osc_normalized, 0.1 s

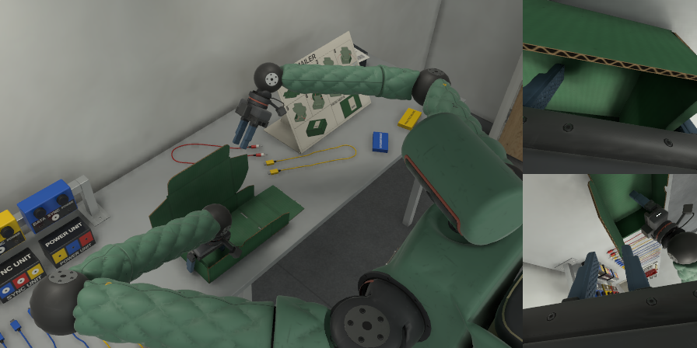R 766 -116 250, -7 64 -76, -96 17 23, 30. L 661 135 20, 23 5 -97, 3 100 6, 108. Base. Camera -108 674 1296, 50 -50 -71, -71 -70 0

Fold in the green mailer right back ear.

[-0.006, -0.026, -0.024, -0.009, 0.084, -0.097, 0.45, 0.000, 0.002, 0.000, 0.000, 0.000, 0.000, -1.00, 0.000, 0.000, 0.000]
